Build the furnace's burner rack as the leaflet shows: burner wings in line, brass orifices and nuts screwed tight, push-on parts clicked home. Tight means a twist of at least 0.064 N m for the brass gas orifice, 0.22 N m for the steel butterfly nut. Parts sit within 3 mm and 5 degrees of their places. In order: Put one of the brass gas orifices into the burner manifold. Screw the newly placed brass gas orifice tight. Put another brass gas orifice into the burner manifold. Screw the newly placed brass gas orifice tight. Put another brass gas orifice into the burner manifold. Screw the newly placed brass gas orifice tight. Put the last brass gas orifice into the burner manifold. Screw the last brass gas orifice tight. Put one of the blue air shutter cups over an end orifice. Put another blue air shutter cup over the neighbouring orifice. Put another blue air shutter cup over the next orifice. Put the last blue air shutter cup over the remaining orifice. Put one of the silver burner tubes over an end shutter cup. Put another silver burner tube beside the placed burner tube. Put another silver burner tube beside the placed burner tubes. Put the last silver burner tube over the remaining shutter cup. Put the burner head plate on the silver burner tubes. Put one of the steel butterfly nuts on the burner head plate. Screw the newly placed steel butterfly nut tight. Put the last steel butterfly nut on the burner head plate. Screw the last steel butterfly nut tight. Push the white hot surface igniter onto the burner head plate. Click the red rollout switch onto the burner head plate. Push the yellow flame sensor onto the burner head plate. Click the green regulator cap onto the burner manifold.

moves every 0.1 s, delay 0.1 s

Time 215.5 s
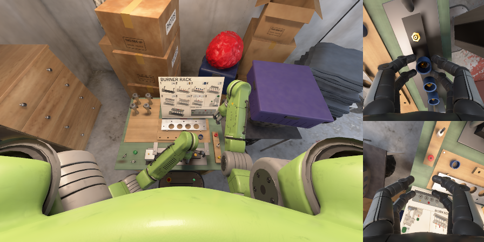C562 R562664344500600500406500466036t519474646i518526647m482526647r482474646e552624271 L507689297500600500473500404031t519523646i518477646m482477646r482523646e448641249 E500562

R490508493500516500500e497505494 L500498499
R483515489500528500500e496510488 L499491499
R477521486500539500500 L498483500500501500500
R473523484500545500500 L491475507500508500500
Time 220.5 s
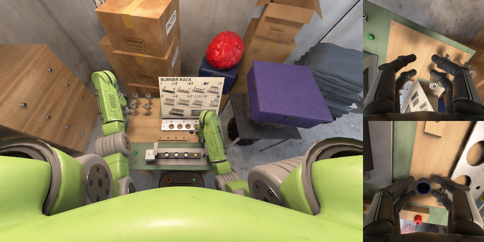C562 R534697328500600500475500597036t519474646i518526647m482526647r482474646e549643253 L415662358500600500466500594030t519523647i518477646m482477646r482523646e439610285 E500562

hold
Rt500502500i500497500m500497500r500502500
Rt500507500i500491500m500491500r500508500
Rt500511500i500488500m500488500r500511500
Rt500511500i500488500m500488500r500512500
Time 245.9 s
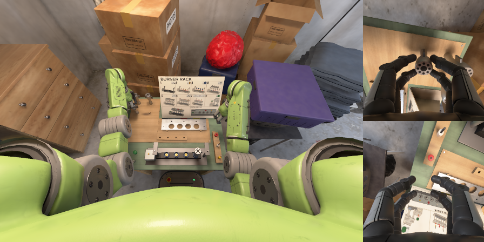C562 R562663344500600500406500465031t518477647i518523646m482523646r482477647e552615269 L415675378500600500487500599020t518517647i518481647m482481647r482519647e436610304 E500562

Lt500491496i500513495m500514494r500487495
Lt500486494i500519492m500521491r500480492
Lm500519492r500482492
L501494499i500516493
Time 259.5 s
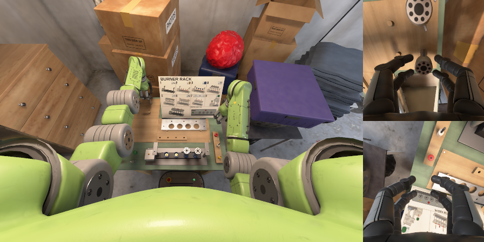C562 R562663344500600500406500465031t518477647i518523646m482523646r482477647e552615268 L439675401500600500510500599042t519529646i518471646m482471646r482529646e445596325 E500562

hold
Lt500498500i500502500m500502500r500498500
Lt500492500i500507500m500508500r500492500
Lt500489500i500511500m500512500r500488500
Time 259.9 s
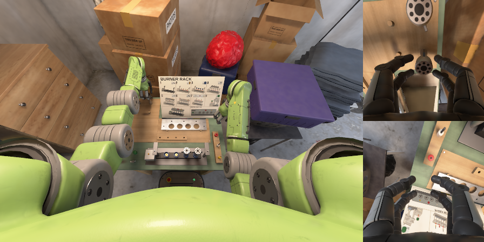C562 R562663344500600500406500465031t518477647i518523646m482523646r482477647e552615268 L439675401500600500510500599037t519526646i518474646m482474646r482527646e445596325 E500562

Lt500489500i500511500m500512500r500488500
Lt500495500i500504500m500504500r500496500
Lt500496499i500506498m500506498r500494498
Lt500492496i500513495m500513494r500487494
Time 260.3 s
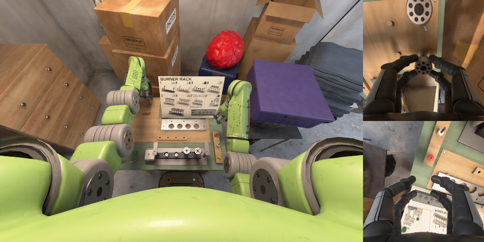C562 R562663344500600500406500465031t518477647i518523646m482523646r482477647e552615268 L439675401500600500510500599020t519518646i518482646m482482647r482518646e445596325 E500562

Lt500488495i500518493m500519492r500481492
L500497498r500483493
L500490498
L501482497m500516494
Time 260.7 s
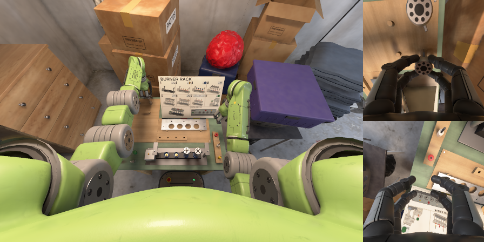C562 R562663344500600500406500465031t518477647i518523646m482523646r482477647e552615268 L439673401500600500510500599016t519516645i518484645m482485645r482516645e445596324 E500562

L504472490
L509465482
L515471469499499500500
L520481459499499500500
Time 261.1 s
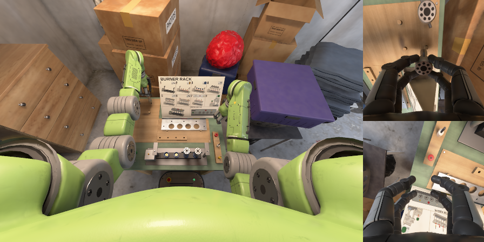C562 R562663344500600500406500465031t518477647i518523646m482523646r482477647e552615268 L443661393500600501509499600016t519516645i518484645m482485645r482516645e447600315 E500562

L523490454499499500500
L524494453
L524497453498499500500
L524498453
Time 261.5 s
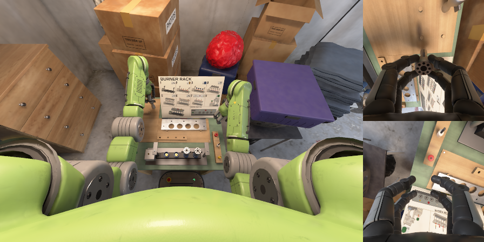C562 R562663344500600500406500465031t518477647i518523646m482523646r482477647e552615269 L452658374500600501508499600016t519516645i518484645m482485645r482516645e451608297 E500562

L523498453498499500500
L523497454
L524497454499499500500
L524498453499498500500
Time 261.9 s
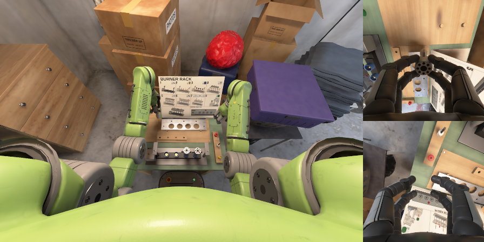C562 R562663344500600500406500465031t518477647i518523646m482523646r482477647e552615269 L463656354500600502506498600016t519516645i518484645m482485645r482516645e454612278 E500562

L523498453
L523498453498499499500
L523498453
L523498453499499500500
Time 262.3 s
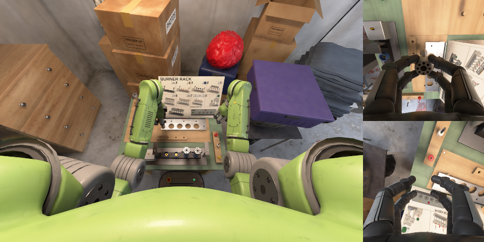C562 R562663344500600500406500465031t518477647i518523646m482523646r482477647e552615269 L473655334500600501505499600016t519516645i518484645m482485645r482516645e453614262 E500562

L524497453
L524497453498499500500
L523498453
L523499454499499499500
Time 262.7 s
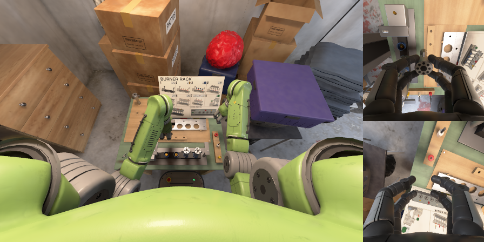C562 R562663344500600500406500465031t518477647i518523646m482523646r482477647e552615270 L483654314500600501503499600016t519516645i518484645m482485645r482516645e449615248 E500562

L521502456
L519505460499499500500
L514508471
L508510483
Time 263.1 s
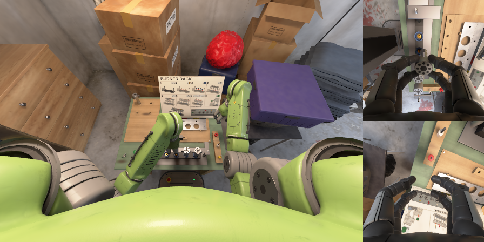C562 R562663345500600500406500465031t518477647i518523646m482523646r482477647e552615270 L491655298500600501502499600016t519516645i518484645m482485645r482516645e443617243 E500562

L504509492
L501506496
L500503498
hold
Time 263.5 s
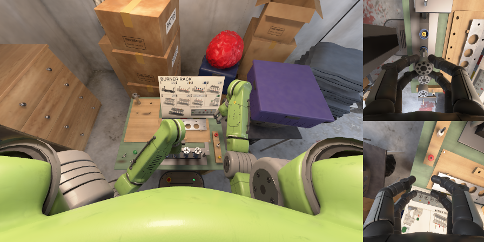C562 R562663344500600500406500465031t518477647i518523646m482523646r482477647e552615269 L492658296500600501502499600016t519516645i518484645m482485645r482516645e442619242 E500562

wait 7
L499500499
hold
hold
Li501516493m501515494r501484494
